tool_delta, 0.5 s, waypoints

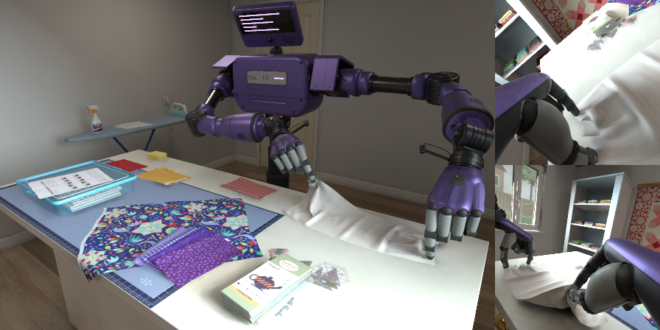R 242 477 1243, 43 75 -49, -20 -45 -87, 0, tips 27 82 214, 28 106 217, 12 79 110, -17 75 98, -39 73 89. L 567 563 904, -1 100 0, 63 1 78, 60, tips 28 -22 220, 27 -140 222, 11 -76 122, -17 -70 110, -37 -70 99. Camera 591, -1 32 95, 100 2 0

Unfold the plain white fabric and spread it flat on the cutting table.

R500501502500500500501t502518492i503481494m500500500r500500499l501500500 L463505504501500500489t498492498i499505497m500499490r500498490l500498492
